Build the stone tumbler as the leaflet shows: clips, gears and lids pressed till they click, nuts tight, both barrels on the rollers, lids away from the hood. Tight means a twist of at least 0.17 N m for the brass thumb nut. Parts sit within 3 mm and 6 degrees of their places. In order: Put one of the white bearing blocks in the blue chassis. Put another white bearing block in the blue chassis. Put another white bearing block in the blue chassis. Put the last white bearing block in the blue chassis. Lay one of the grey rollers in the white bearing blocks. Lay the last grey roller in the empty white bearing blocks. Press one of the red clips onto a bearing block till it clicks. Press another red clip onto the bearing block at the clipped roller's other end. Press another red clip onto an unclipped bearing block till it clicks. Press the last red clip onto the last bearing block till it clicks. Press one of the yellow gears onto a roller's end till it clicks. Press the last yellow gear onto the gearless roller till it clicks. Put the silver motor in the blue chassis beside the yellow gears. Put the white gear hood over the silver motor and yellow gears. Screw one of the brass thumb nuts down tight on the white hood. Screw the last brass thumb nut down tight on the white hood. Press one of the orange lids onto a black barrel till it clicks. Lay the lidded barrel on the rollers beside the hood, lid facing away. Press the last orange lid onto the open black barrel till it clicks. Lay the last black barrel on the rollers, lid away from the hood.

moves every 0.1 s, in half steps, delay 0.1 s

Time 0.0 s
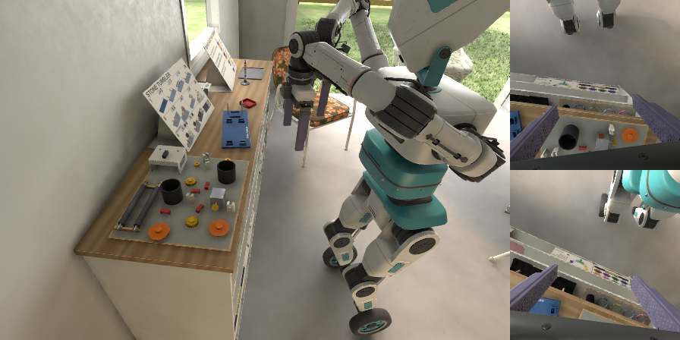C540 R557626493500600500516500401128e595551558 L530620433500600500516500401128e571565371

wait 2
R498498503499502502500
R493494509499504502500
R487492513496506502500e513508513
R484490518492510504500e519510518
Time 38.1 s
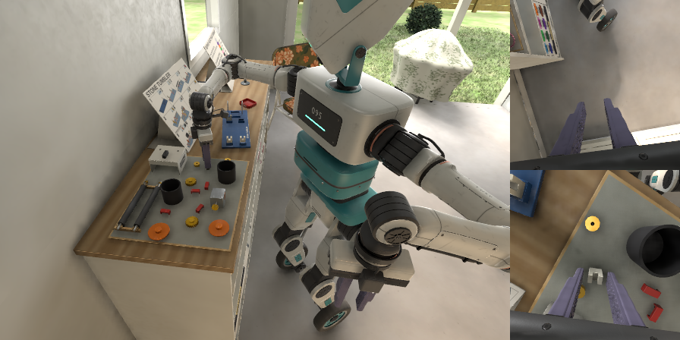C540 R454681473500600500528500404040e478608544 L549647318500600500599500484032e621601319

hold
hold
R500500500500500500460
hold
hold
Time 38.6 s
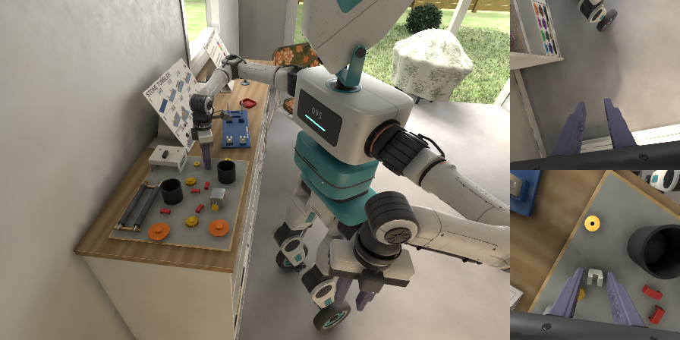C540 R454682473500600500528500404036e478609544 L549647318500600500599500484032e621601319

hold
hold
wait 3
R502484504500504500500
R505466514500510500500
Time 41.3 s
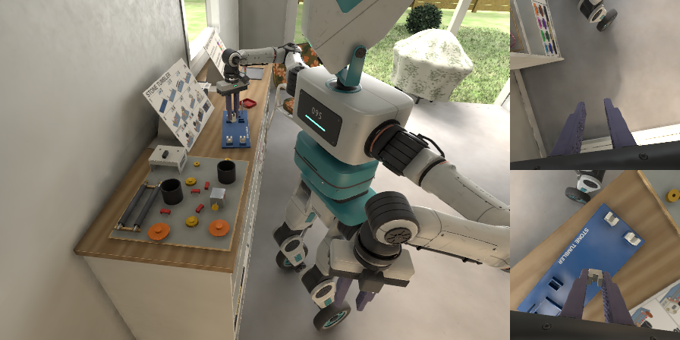C540 R478665543500600499415500447023e546606578 L549647318500600500599500484032e621601319

R526514571500538500500e553510493
R523520568500538500500
R520526559501536498500
R518528549501534498500
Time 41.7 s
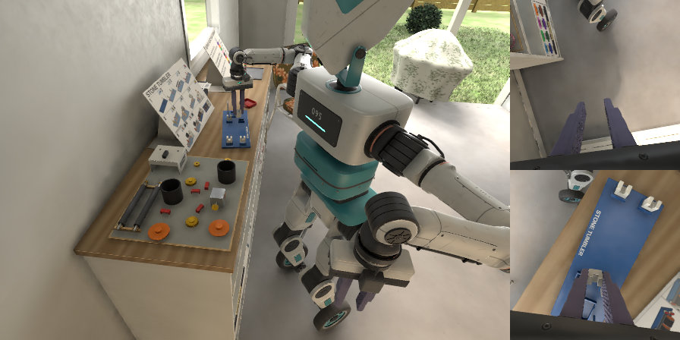C540 R483669558500600499404500473023e557607576 L549647318500600500599500484032e621602319

R513528533502530501500
R505524516502522501500
R501514506500512500500e506508499
R499504502500504500500
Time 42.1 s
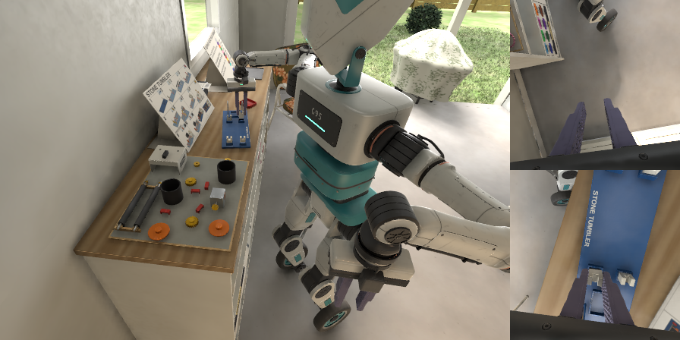C540 R485675564500600500400500493023e560608576 L549647318500600500599500484032e621602319

hold
hold
hold
R500502497
R501508498502498501500
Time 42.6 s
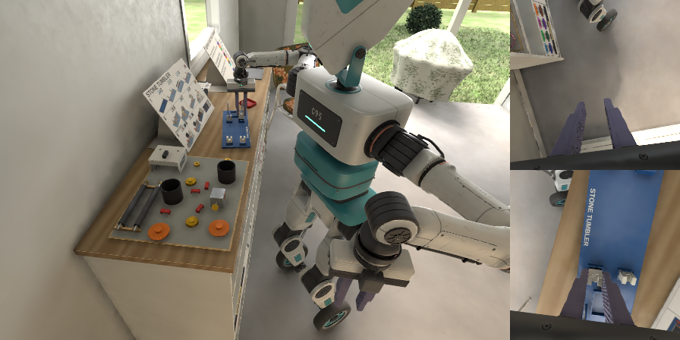C540 R485675564500600500400500493023e560608576 L549647318500600500599500484032e621602319

R500516500503498500500
R500522500
R500522500
R500518500
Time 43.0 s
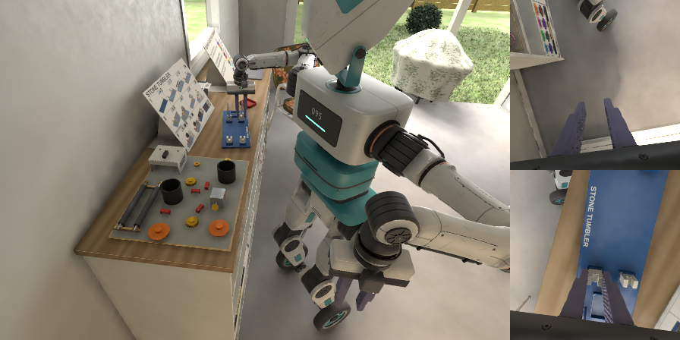C540 R485679564500600501400500493023e559608576 L549647318500600500599500484032e621602319

R500510500
hold
hold
R500502500500500500510
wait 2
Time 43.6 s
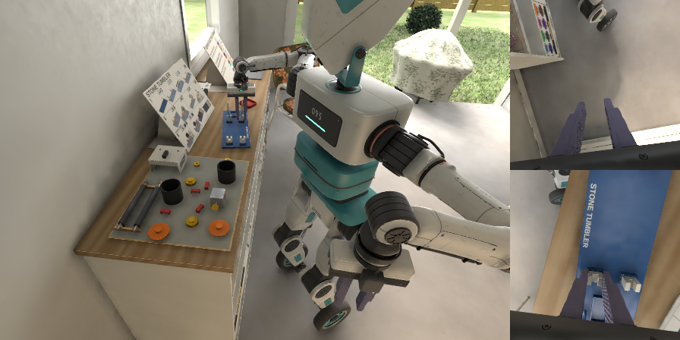C540 R485680564500600501400500493023e559608576 L549647318500600500599500484032e621602319

hold
R500490500
R500472500
R500454497e503504500
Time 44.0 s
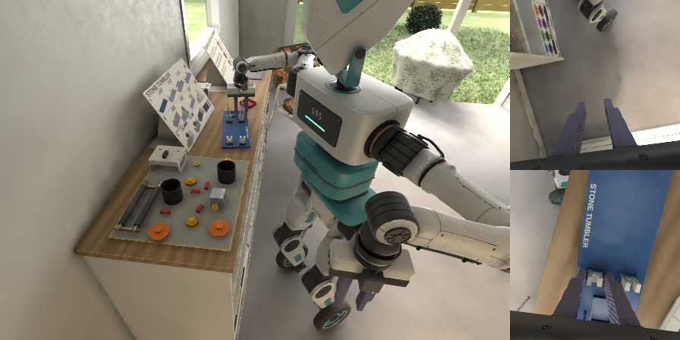C540 R485679564500600501400500493033e559607576 L549647318500600500599500484032e621602319

R498438493
R489432479500500503500
R481432460500502503500
R470438441499502504500
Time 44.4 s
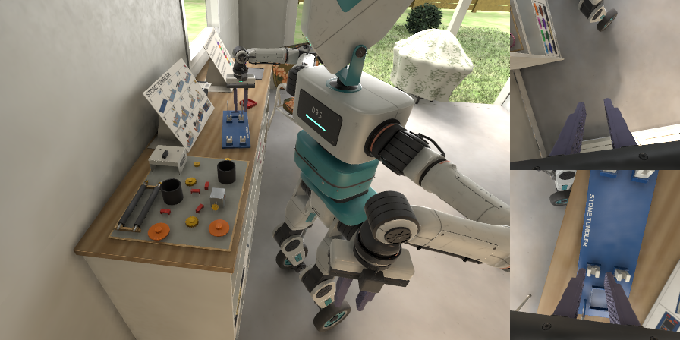C540 R484665560498600501400499493033e557606576 L549647318500600500599500484032e621601319

R461450427499502504500e443474509 Le500502500
R457460416501504506500
R454468409499504507500
R453474408498502506500
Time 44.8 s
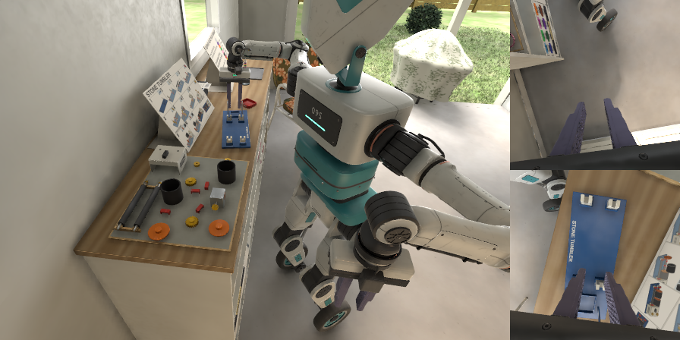C540 R475655544494600502400494495033e541602578 L549647318500600500599500484032e621601319

R453478408498502506500
R451482406499504507500
R452486405499504507500
R452488405498502506500
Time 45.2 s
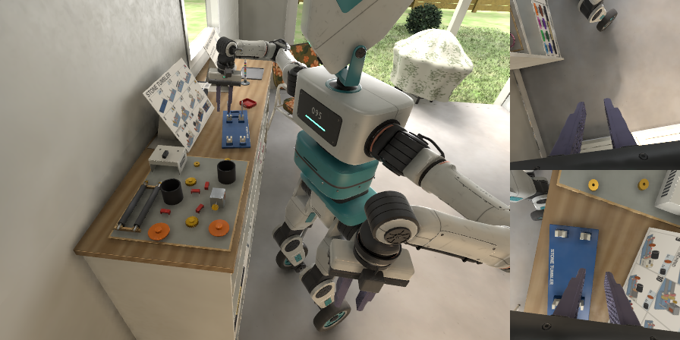C540 R465650523490599502401490498033e518602574 L549647318500600500599500484032e621601319

R451490406498502506500
R451492406499504507500
R452494405498504509500e405504439
R452496405498502509500e415498437 Le502498501
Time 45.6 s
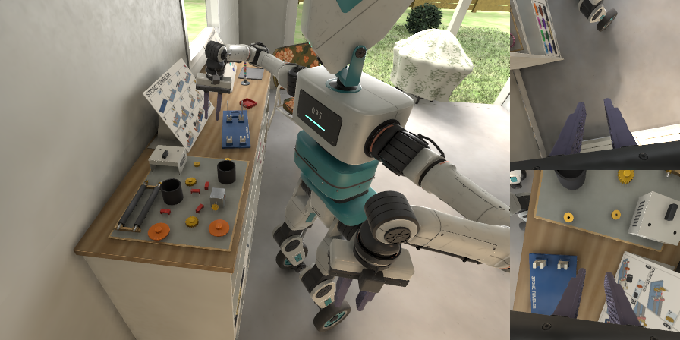C540 R455648502485599502401485500033e495604562 L549647318500600500599500484032e621601319

R452498405499502507500e422498431
R452500405499502507500e426500425
R452502405499502507500
R451504406498502509500
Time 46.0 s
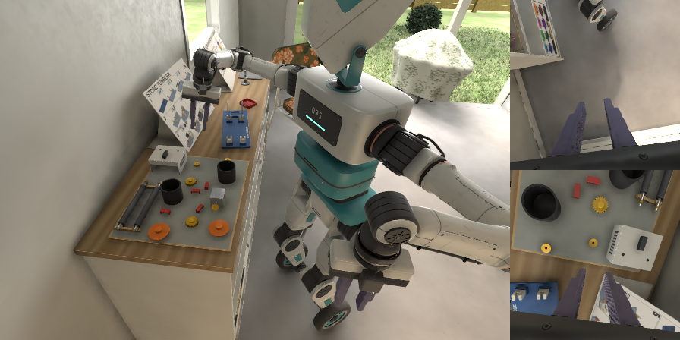C540 R444648481481598502402481502033e478603545 L549647318500600500599500484032e621601319

R451506406498504509500
R451510406498504509500
R451512406498502509500
R451514406499502507500
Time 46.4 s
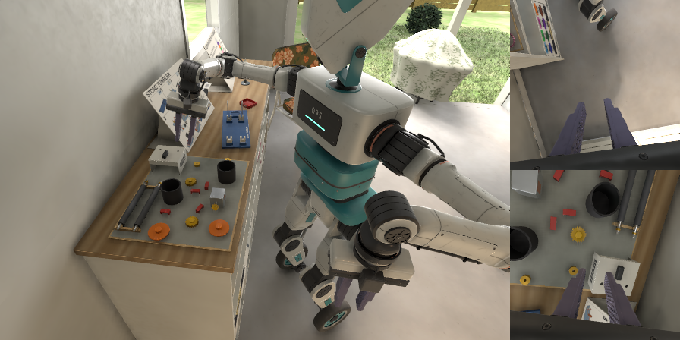C540 R434649460475597503403475505033e468604526 L549647318500600500599500484032e621601319

R451516406499502507500
R451520406498502509500
R452524409498502509500
R453530410498502509500
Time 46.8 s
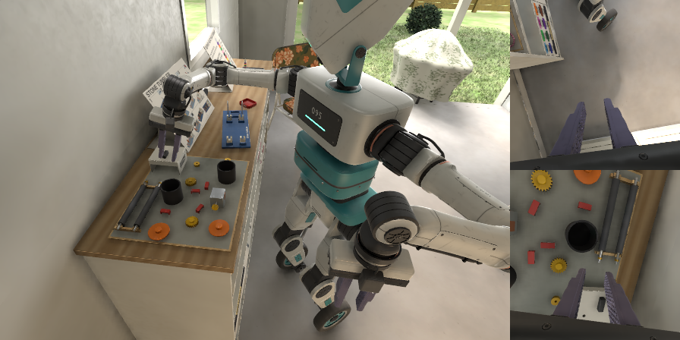C540 R423653439471596503405471507033e464604505 L549647318500600500599500484032e621601319

R455540414498502509500
R458550424498502509500
R465558437498502509500
R475558458498502509500
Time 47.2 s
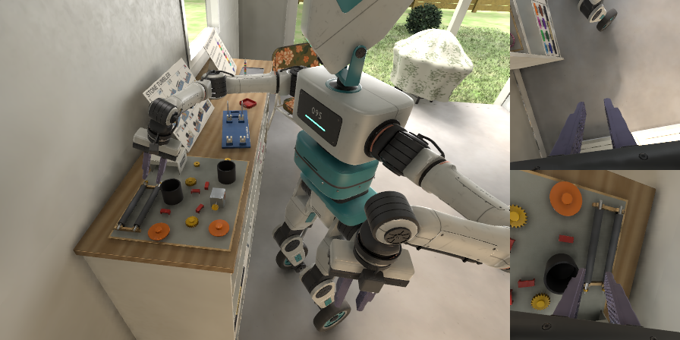C540 R414662421467594504406466509033e465608486 L549647317500600500599500484032e621601319

R484552478499502507500
R493536492
R496516499
R499504502
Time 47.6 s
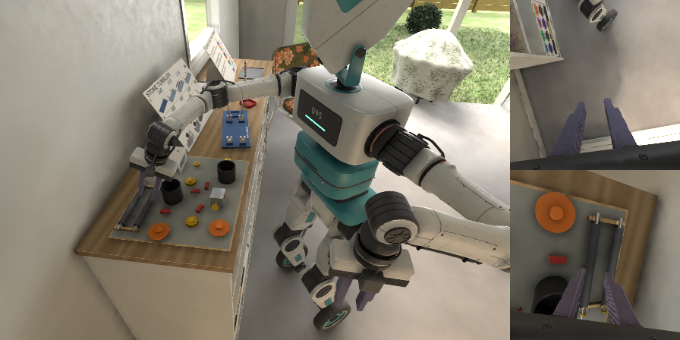C540 R412672417463593505408463511033e466611483 L549647318500600500599500484032e621601319

hold
hold
hold
R497514500
